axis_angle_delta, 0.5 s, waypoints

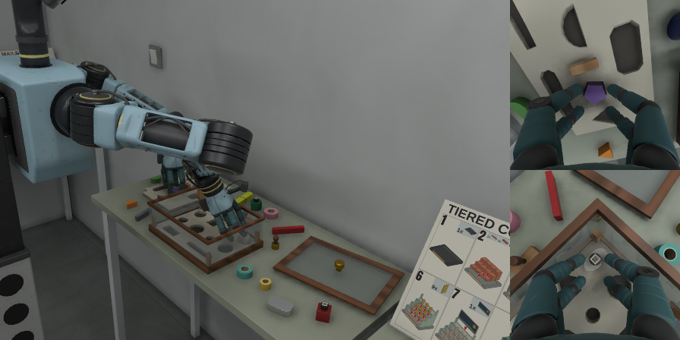R 419 -295 48, 33 -33 -88, -71 -71 0, 26, tips 19 -21 131, 19 21 131, -19 21 131, -19 -22 131. L 457 64 33, 0 0 -100, -33 -95 0, 32, tips 19 24 131, 19 -24 131, -19 -24 131, -19 24 131. Base. Camera -318 -1092 704, 65 65 -40, 72 -69 4

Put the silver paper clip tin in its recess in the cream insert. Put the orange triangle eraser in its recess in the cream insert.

right position: -0.1 -0.1 4.1; rotation: 0.15 0.87 0.46 0.1; gripper: 2.6; thumb: 0.0 0.0 0.0; index: 0.0 0.0 0.0; middle: 0.0 0.0 0.0; ring: 0.0 0.0 0.0
left position: 0.0 -0.1 4.7; gripper: 3.2; thumb: 0.0 -0.1 0.0; index: 0.0 0.0 0.0; middle: 0.0 0.0 0.0; ring: 0.0 0.0 0.0
base: 0.0 0.0 0.0
